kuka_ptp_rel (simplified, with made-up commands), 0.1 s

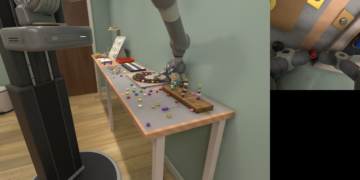R joints -21 79 46 79 -58 39 -107, 415 566 811, -16 32 -94, -97 13 21, 13, tips 0 -21 158, 30 125 157, 0 16 160, -30 125 157. Torso joints 878. Base. Camera 693 -368 1138, -49 79 -36, 86 51 -3

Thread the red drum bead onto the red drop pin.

GRIP(5.1)
SET_middle({middle_x 0.0, middle_y -1.4, middle_z 0.0})
